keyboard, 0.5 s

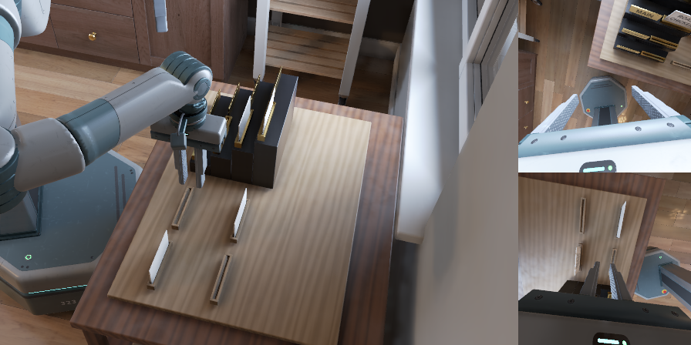R -89 880 730, 0 100 1, -97 0 23, 24. L -192 772 1144, 0 100 0, 19 0 -98, 128. Camera 1047, 4 76 65, 100 -5 0

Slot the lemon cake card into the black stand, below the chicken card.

R> a44 f44 s77
